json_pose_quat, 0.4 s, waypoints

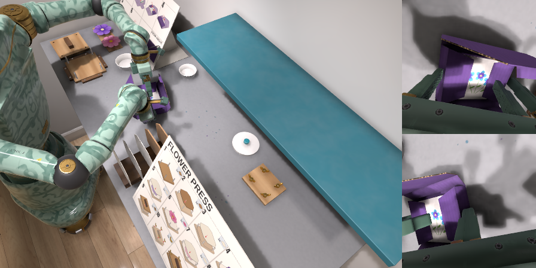R 585 42 25, 18 41 -89, 31 -89 -34, 0. L 552 162 42, 8 -25 -96, 32 -91 27, 96. Base. Camera 729 -615 870, 4 55 -83, 100 -1 5
{"right": {"position": [0.585, 0.042, 0.025], "rotation": [0.194, -0.963, -0.138, -0.124], "gripper": 0.000}, "left": {"position": [0.552, 0.162, 0.042], "rotation": [0.134, 0.976, 0.168, 0.021], "gripper": 0.096}, "base": [0.000, 0.000, 0.000]}

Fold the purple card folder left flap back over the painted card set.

{"right": {"position": [0.584, 0.039, 0.031], "rotation": [0.204, -0.960, -0.133, -0.138]}, "left": {"position": [0.558, 0.167, 0.049], "rotation": [0.113, 0.979, 0.168, 0.016], "gripper": 0.095}}
